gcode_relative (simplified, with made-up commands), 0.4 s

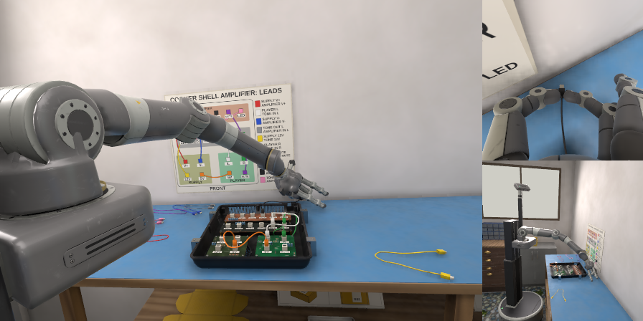R 956 -78 31, 62 -23 -75, -22 -97 12, 5, tips 0 -16 158, 30 101 174, 0 12 160, -30 108 170. Base. Camera -128 -424 437, 85 50 -19, 49 -87 -8

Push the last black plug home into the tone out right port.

G91 G1 X0.0 Y-0.8 Z18.0 A0.0 B0.0 C0.0 S0.0
M100 (thumb) 0.0 -2.4 1.5
M100 (index) 0.0 1.0 -1.1
M100 (middle) 0.0 3.9 2.2
M100 (ring) 0.0 -1.1 0.1
